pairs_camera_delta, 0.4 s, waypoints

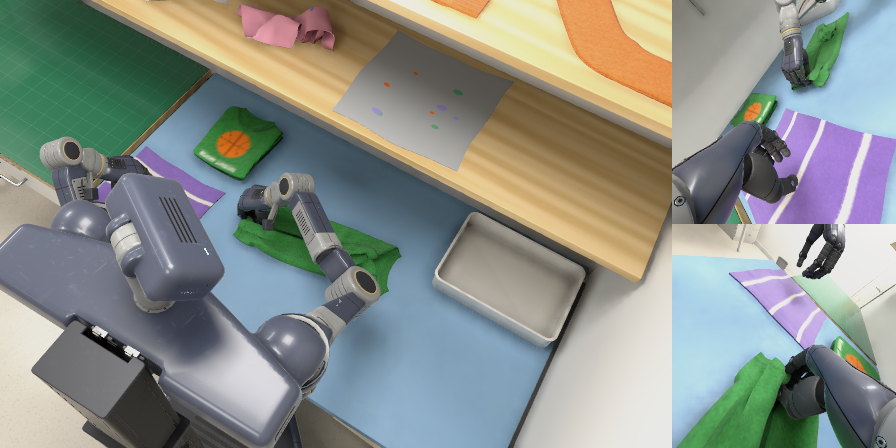R -216 -8 1638, -6 51 86, -93 -34 14, 0, tips 17 47 119, 21 60 124, 4 57 123, -13 59 122, -28 61 109. L -505 -75 1557, -6 52 86, -90 35 -27, 27, tips 15 -26 124, 21 -67 125, 4 -68 125, -12 -68 122, -28 -70 110. Base. Camera 2224, 6 -51 -86

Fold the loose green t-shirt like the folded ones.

R: position x=+4 y=+3 z=+2 rotation rx=-0.2 ry=+0.2 rz=-0.2 thumb thumb_x=+2 thumb_y=+20 thumb_z=-10 index index_x=-1 index_y=-18 index_z=-6 middle middle_x=+1 middle_y=-6 middle_z=-2 ring ring_x=+0 ring_y=-3 ring_z=+0 little little_x=+0 little_y=-2 little_z=+0 | L: position x=+0 y=+0 z=+0 thumb thumb_x=+0 thumb_y=+0 thumb_z=+0 index index_x=+0 index_y=+0 index_z=+0 ring ring_x=+0 ring_y=+1 ring_z=+0 little little_x=+0 little_y=+0 little_z=+0 | base forward=+0 left=+0 turn_left=+0.0
